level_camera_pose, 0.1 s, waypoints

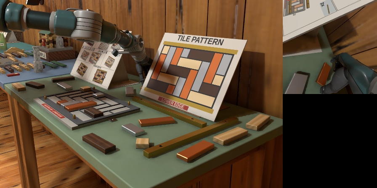R 17 346 1362, 20 98 -4, 26 -2 97, 60, tips 15 -4 124, 15 98 125, 6 44 74, -10 40 66, -21 39 60. Base. Camera 1232, 0 29 96, 100 2 0
R504586591520598496526498597060t500500500i500500500m500500500r500500500l500500500 B500500500

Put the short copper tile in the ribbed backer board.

R504590590521598496526498597059i500499500m500500499l501500499
